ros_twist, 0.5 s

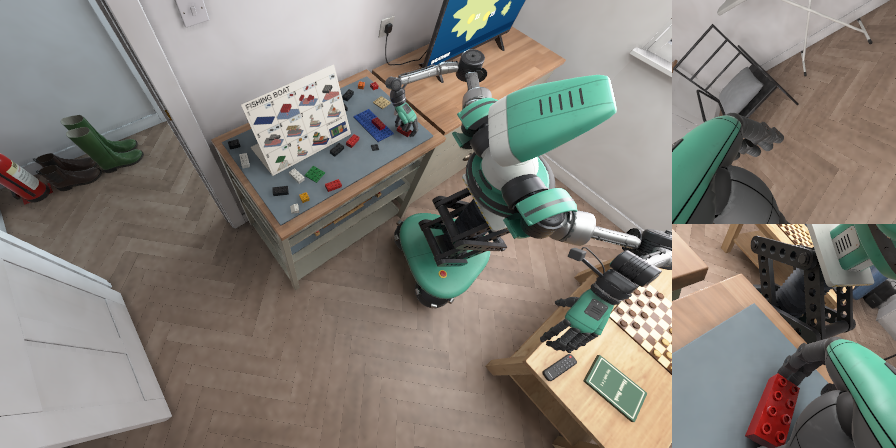R 238 -437 33, 0 0 -100, -57 82 0, 68, tips 15 5 124, 23 87 125, 6 89 125, -10 40 66, -21 39 59. L 245 500 265, 0 1 -100, -77 -64 0, 96, tips 15 12 123, 21 -106 124, 4 -106 125, -13 -107 122, -28 -104 102. Base. Camera 865 476 1054, -16 -44 -88, -96 26 4

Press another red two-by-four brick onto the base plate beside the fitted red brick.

right_twist: {linear: {x: 0.000, y: 0.000, z: 0.000}, angular: {x: 0.00, y: 0.00, z: 0.00}}
right_gripper: {position: 0.046}
right_thumb: {thumb_x: 0.002, thumb_y: 0.020, thumb_z: -0.001}
right_index: {index_x: 0.001, index_y: -0.006, index_z: 0.001}
right_middle: {middle_x: 0.000, middle_y: -0.006, middle_z: -0.001}
right_ring: {ring_x: 0.000, ring_y: 0.000, ring_z: -0.005}
right_little: {little_x: -0.001, little_y: 0.000, little_z: -0.004}
left_twist: {linear: {x: 0.000, y: 0.000, z: 0.000}, angular: {x: 0.00, y: 0.00, z: 0.00}}
left_gripper: {position: 0.096}
left_thumb: {thumb_x: 0.000, thumb_y: 0.000, thumb_z: 0.000}
left_index: {index_x: 0.000, index_y: 0.000, index_z: 0.000}
left_middle: {middle_x: 0.000, middle_y: 0.000, middle_z: 0.000}
left_ring: {ring_x: 0.000, ring_y: 0.000, ring_z: 0.000}
left_little: {little_x: 0.000, little_y: 0.000, little_z: 0.000}
cmd_vel: {linear: {x: 0.000, y: 0.000}, angular: {z: 0.000}}
